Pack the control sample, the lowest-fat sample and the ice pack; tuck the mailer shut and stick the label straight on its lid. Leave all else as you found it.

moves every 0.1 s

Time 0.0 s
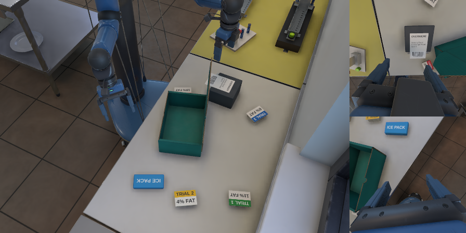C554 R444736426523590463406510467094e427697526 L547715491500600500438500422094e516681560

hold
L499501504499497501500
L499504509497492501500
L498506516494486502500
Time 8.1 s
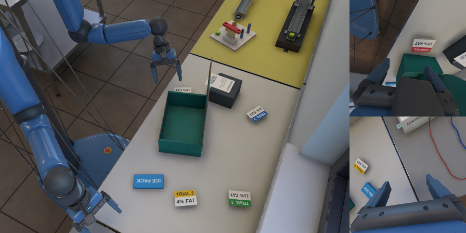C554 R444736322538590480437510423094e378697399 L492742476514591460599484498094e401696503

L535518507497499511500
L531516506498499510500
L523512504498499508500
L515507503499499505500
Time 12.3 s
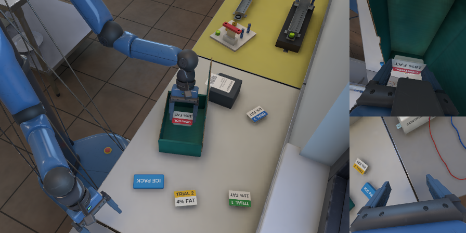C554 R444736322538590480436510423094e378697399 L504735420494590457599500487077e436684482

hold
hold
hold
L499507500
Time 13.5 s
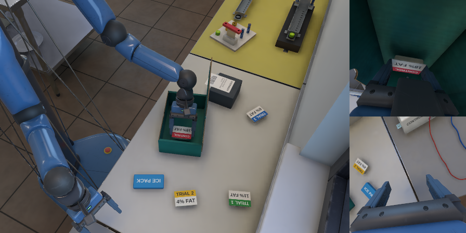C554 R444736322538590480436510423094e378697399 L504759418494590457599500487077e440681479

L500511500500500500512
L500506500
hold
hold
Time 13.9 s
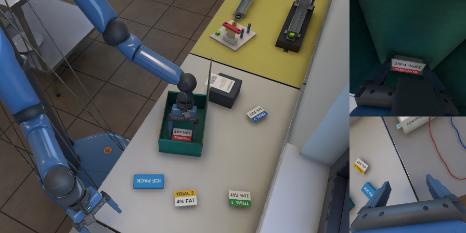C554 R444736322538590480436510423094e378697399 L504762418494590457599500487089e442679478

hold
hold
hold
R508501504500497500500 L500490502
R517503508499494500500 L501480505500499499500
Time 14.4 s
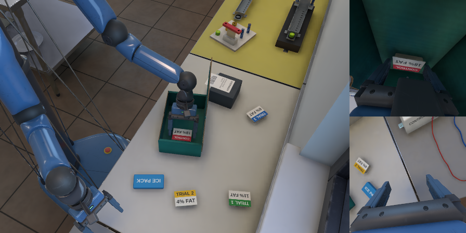C554 R446736323539590481438510422094e379697399 L504760418494590457599500487089e441680479

R525505512498491499500 L502474514501497498500
R532507516498488499500 L503471524501495497500
R538508519498486499500 L503469533501493496500
R541508521498485498479 L502469540502492495500
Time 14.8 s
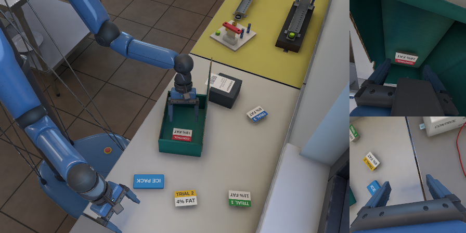C554 R462740330543589486455508411094e381697396 L505746431503591458600494495089e432687486

R542508521498485498500 L500472545502492495500
R542509521497484498500 L497476547502491495500
R542509521497484498500 L493480548503491494500
R542509522498484499500 L489483550503491494500
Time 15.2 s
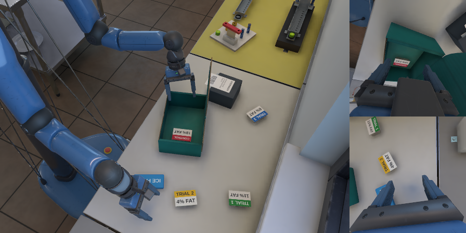C554 R481744340547588494478505403073e387696391 L503736452517591463599485509089e419693495

R542508522498485499500 L486487551503491494500
R541508521498485498500 L484491551503491494500
R537507520498486498500 L483493551503491493500
R533506518498488499500 L483494551504491493500
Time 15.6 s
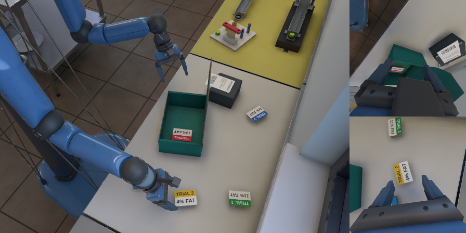C554 R498748349549587502500502400073e398695387 L496731474531590470594475521089e403696502

R526505513498490499500 L482495551504490494500
R518503509499493499500 L482495550503490494500
R509502505 L482495547503491493500
R503500502500499500500 L483496543503492494500
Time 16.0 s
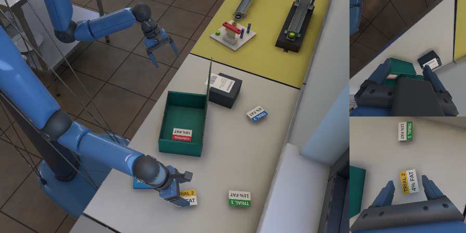C554 R505749353550587505508500400073e404693385 L488729495543588479588465533089e387696503

L487497534503494496500
L492497524503496497500
L496499513502497498500
L499500505
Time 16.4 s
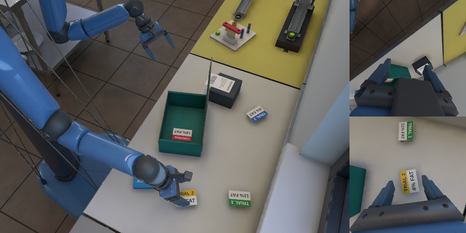C554 R505749353550587505509500400073e404693385 L484728504548587484584460537089e380696501

L500500502
R500500500
L500500500
hold
R501501500500500500495
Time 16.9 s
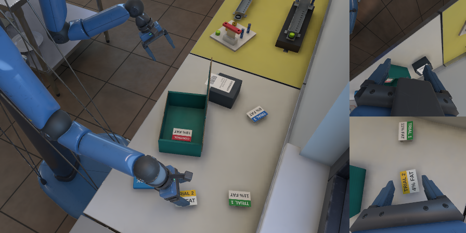C554 R505749353550587505509500400073e404693385 L485728505548587485584460537089e380696500

R503508500
R504516500499499500500
R504521500499499500495
R504521500
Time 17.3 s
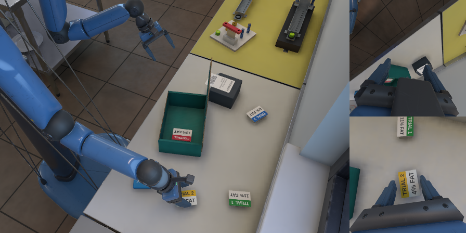C554 R507757353549587504510500400063e406692384 L485728505548587485584460537089e380696500

R502518500500500499495
R500514500
R500509500500500500495
R500504500
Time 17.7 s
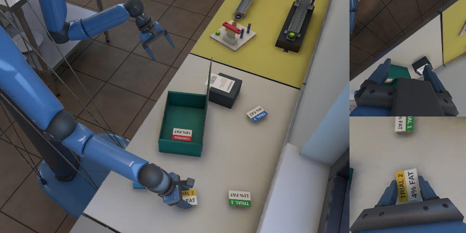C554 R508762353550586505510500400055e408692383 L485728505548587485584460537089e380696500

R499503500500500500495
hold
hold
R499495504500499501500
R498486509500496501500
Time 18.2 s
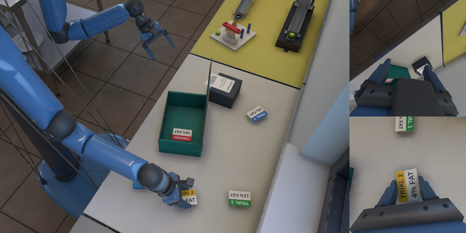C554 R508762353550586505510500400055e407692384 L485728505548587485584460537089e380696500

R498477518500491500500
R497473528501486500500
R496470537501482500500
R495469541501480500500
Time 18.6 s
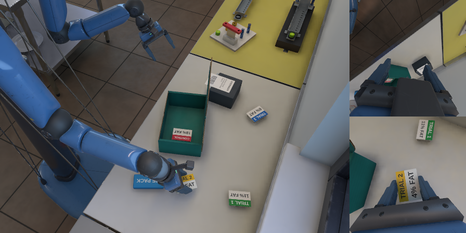C554 R506750365548587515530500404055e404693386 L485728504548587485584460537089e380696500

R496471544502479500500
R497472545502478501500
R499476547501477501500
R501480549501477500500
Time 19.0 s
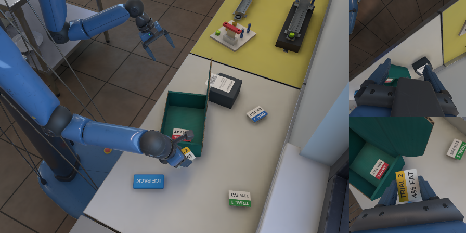C554 R505738385540587531559501419055e405693389 L485728504548587485584460537089e380696500

R502485550501478500500
R503491551501478500500
R504497552500478500500
R505500551500479500500
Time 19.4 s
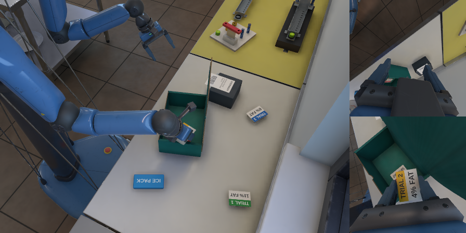C554 R506734408527587542583502444055e411691392 L485728505548587485584460537089e380696500

R505501551500480500500
R504502550500480499500
R503503546500481499500
R503502541499483499500
